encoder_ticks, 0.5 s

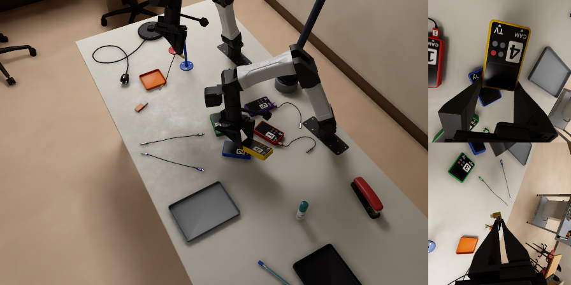R joints 10 14 54 81 74 73, 432 -144 306, 43 36 -83, 72 42 55, 10. L joints 34 26 86 75 115 -36, 385 197 96, 16 41 -90, 93 25 28, 65. Camera 931 793 1178, -33 -49 -80, -82 58 -1
2164,2211,2662,2974,2887,2877,10,2436,2344,3023,2897,3362,1633,65

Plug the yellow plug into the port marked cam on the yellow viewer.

2362,2307,2496,2955,2992,3005,0,2713,2353,3022,2895,3537,1514,55
